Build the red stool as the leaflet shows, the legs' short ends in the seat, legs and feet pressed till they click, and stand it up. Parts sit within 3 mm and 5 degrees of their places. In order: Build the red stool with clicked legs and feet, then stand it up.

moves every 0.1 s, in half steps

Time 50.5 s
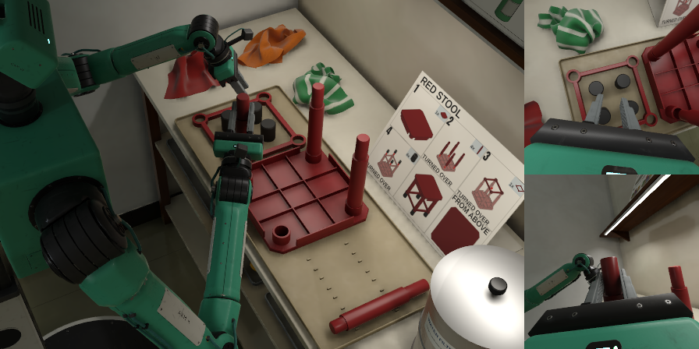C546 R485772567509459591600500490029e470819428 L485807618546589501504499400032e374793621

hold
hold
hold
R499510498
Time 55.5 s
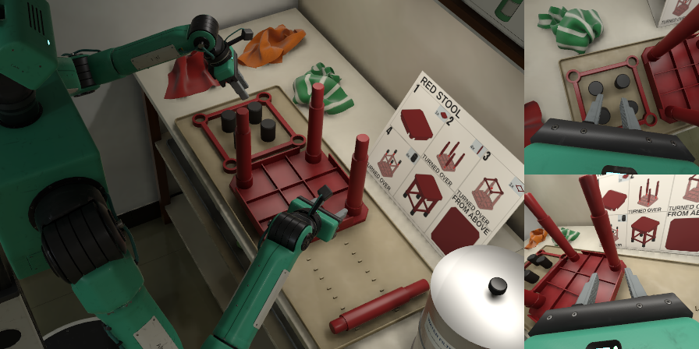C546 R540808518549549572580506441049e462821409 L485807618546589501504499400032e374794621

R566530438474520518500
R566528435475520520500
R565526434476520521500
R566526432476520521500
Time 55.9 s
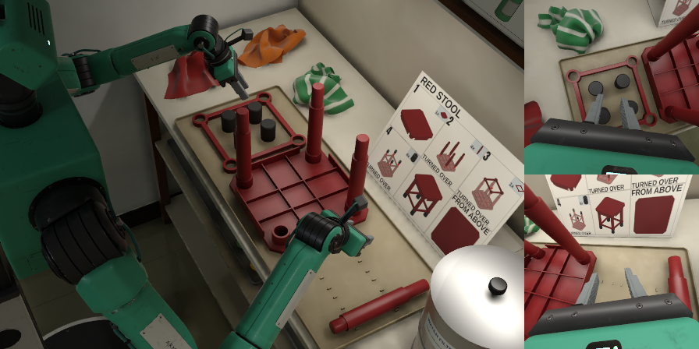C546 R555814504550568554570505428049e471816409 L485807618546589501504499400032e374794621

R565526431476520521500
R564524429477522523500
R563524428479522522497
R560522427479522522500
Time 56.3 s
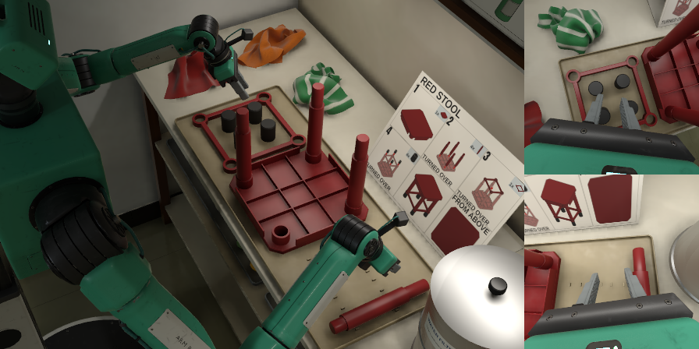C546 R567819490545582536558504419048e481809410 L485807618546589501504499400032e374794621

R556520433480520520500
R544514445484516515500
R529510462489512509500
R515504480494506505500e516484500
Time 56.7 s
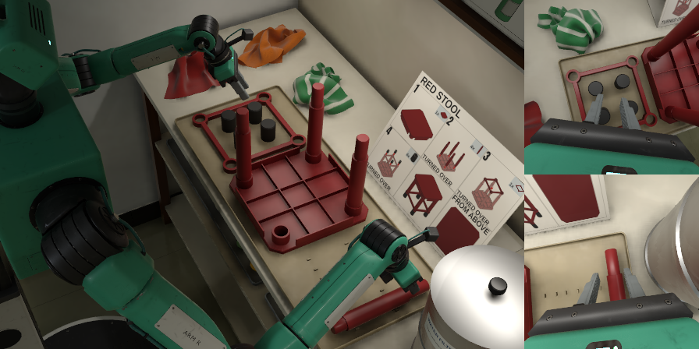C546 R578823478537591520547500412046e489804411 L485807618546589501504499400032e374794621

hold
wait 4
R497498500
hold
R498498501
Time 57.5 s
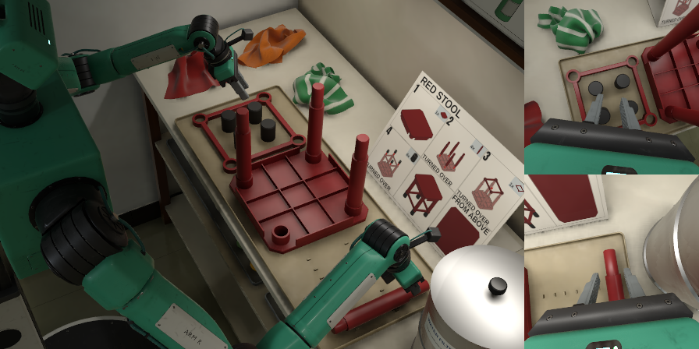C546 R578823478537591520547500412046e490802410 L485807618546589501504499400032e373793621

hold
hold
R504514502
R512532506
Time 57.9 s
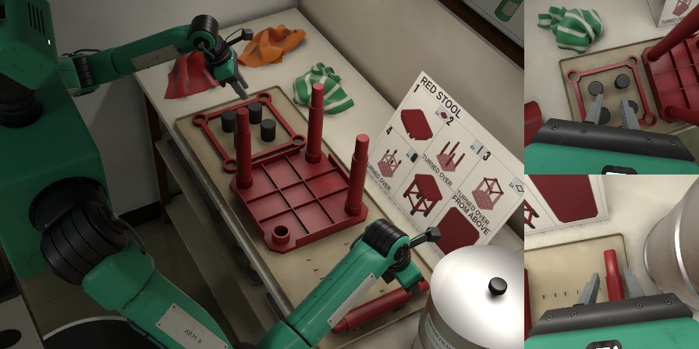C546 R579825479537591520547500412046e490803411 L485807618546589501504499400032e373793621

R517546509
R519550511
R515544509e506498511
R512532506e512490499
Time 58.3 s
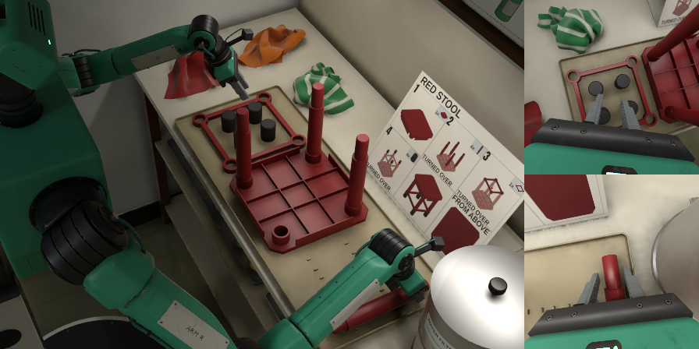C546 R583835481537591519547500412046e490803414 L485807618546589501504499400032e374793621

R506514501e510490497
Re504496499
R497498500
R499498498500500500460
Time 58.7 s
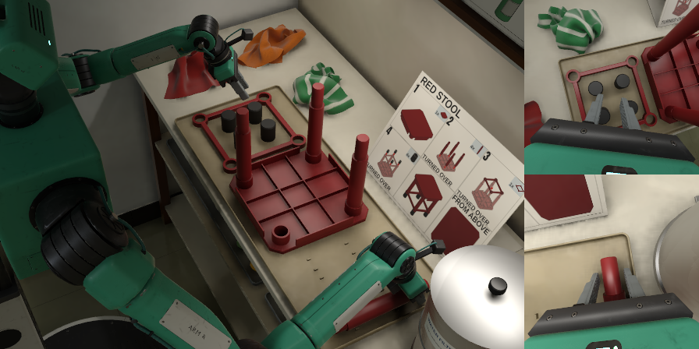C546 R584837481537591519547500412046e491802413 L485807618546589501504499400032e374794621

R500498500500500500460
R500498500500500500460
R497498500
hold
hold
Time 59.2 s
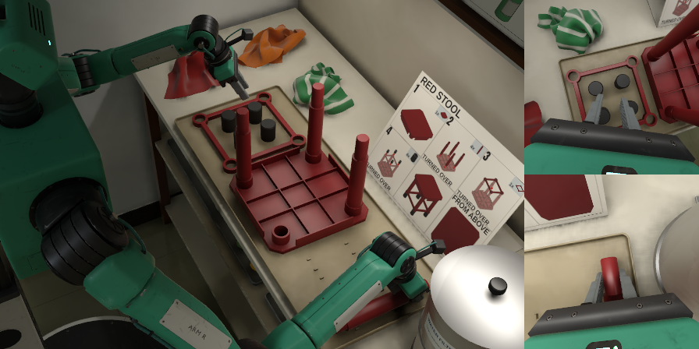C546 R584837481537591519547500412029e491802413 L485807618546589501504499400032e374794621

R494472499502500499500
R487442503503500498500
R478418520509494495500
R469412542517488492500
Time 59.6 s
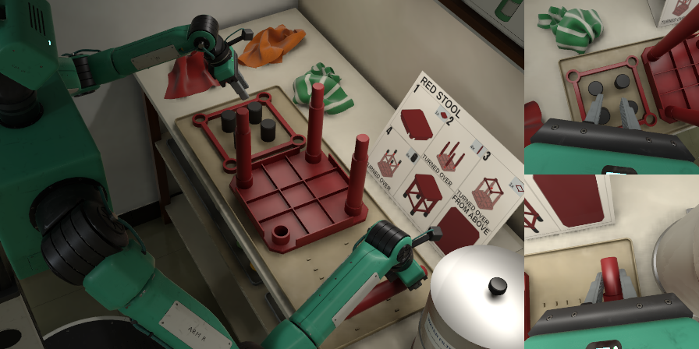C546 R580825484539589525550503413029e492801411 L485807618546589501504499400032e374794621

R464422564521482488500
R461436577526480485500e486516514
R458444579529478485500e480524516
R454446574529478485500
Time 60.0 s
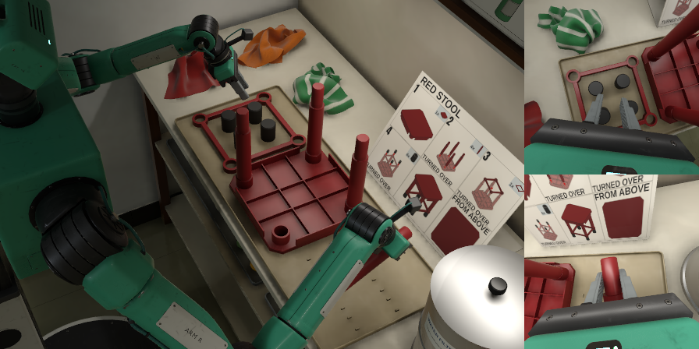C546 R573813499542579545561511422029e489803412 L485807618546589501504499400032e373793621

R450446570529478485500
R448446566529478485500
R447446559530478484500
R445446553530478484500
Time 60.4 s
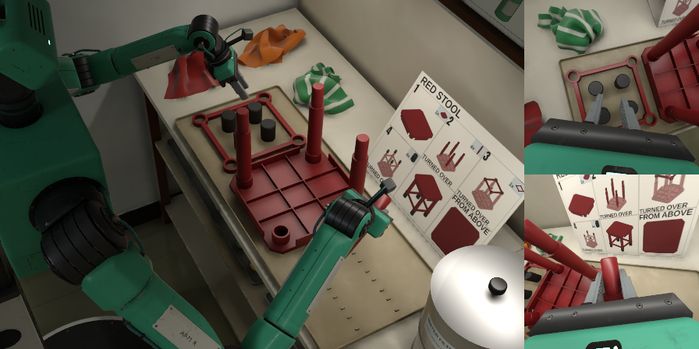C546 R561800515541559569576519438029e485808412 L485807618546589501504499400032e374794621

R443446547530480484500
R441446541529480485500
R440446534529480485500
R440448527530480484500e470520498
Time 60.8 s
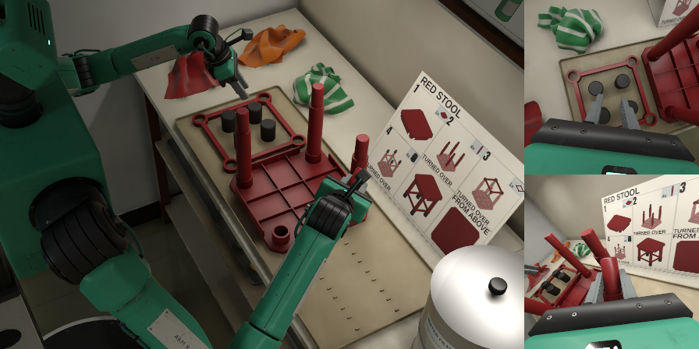C546 R548788523535537586587521455029e479812412 L485807618546589501504499400032e374794621

R439450523532480485500e468520495
R440450517532480485500e471516492
R439454510532480485500
R438456505532480485500
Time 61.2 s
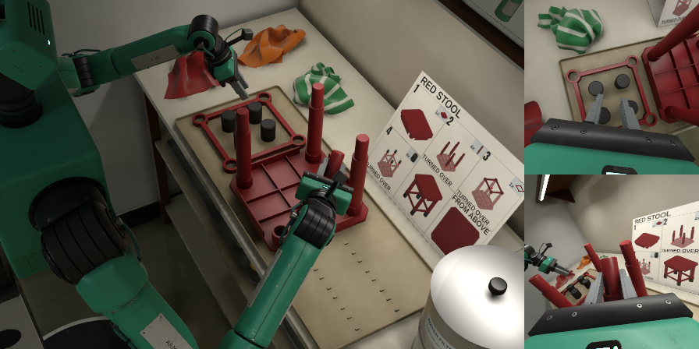C546 R535778527525512596594519473029e472816410 L485807618546589501504499400032e374794621

R440458501532480485500
R439462497532480485500
R439466494530480486500e462520504
R441468490533480487500e452528523
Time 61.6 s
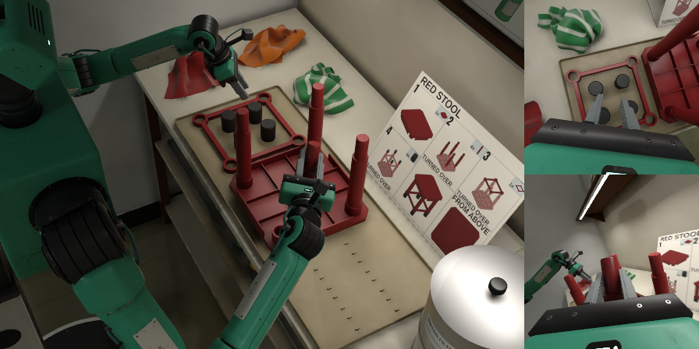C546 R522771526510488599599513491029e465819407 L485807618546589501504499400032e374794621

R443472489533480487500e446534535
R444478488532480485500e441534544
R448486485532482485500e440532550
R452498484529484488500e443526547
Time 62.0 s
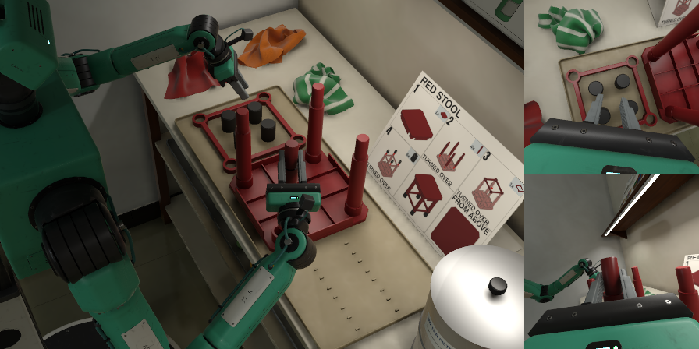C546 R511767523495464593600503507029e452826415 L485807618546589501504499400032e374794621

R467518488521488491500
R484534492
R495526497503498498500
R498508497
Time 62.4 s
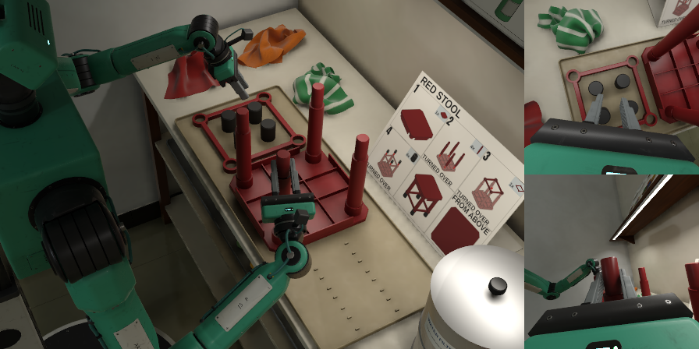C546 R508773522490458590599499511029e444829420 L485807618546589501504499400032e374794621

hold
hold
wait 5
R499512496
R499526496
